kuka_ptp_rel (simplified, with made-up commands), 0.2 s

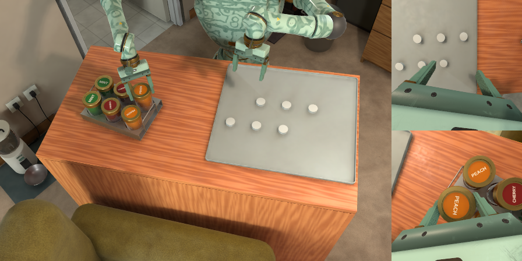R joints 135 46 -126 86 -84 65 -20, 640 -272 119, 36 24 -90, 56 -83 0, 74. L joints 114 32 -76 101 134 -122 -85, 532 119 188, 24 -7 -97, -28 -96 0, 95. Torso joints 235. Base. Camera 1493 249 1297, -51 -20 -84, -23 97 -9

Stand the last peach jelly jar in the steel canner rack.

R: PTP_REL {A1 -1.63, A2 0.27, A3 -0.08, A4 0.60, A5 -0.70, A6 -1.95, A7 1.17}
R: GRIP(63.4)
